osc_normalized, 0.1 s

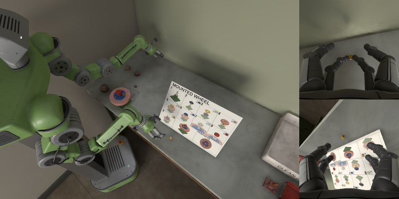R 452 -209 121, 54 -14 -83, 18 98 -5, 90, tips 19 -53 146, 18 53 146, -18 53 147, -18 -53 147. L 735 411 98, 60 13 -79, 22 -98 0, 73, tips 18 44 146, 18 -45 147, -18 -6 146, -18 17 150. Base. Camera 308 -591 1017, 16 55 -82, 91 -40 -8

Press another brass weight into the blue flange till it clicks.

[0.000, 0.000, 0.000, 0.000, 0.000, 0.000, -0.42, 0.000, 0.000, 0.000, 0.000, 0.000, 0.000, 0.000, 0.000, 0.000, 0.000, 0.000, 0.000, -0.039, 0.008, 0.029, 0.001, -0.002, -0.010, -0.15, 0.000, 0.000, 0.000, 0.000, 0.000, 0.000, 0.000, 0.000, 0.000, 0.000, 0.000, 0.000, 0.000, 0.000, 0.000]
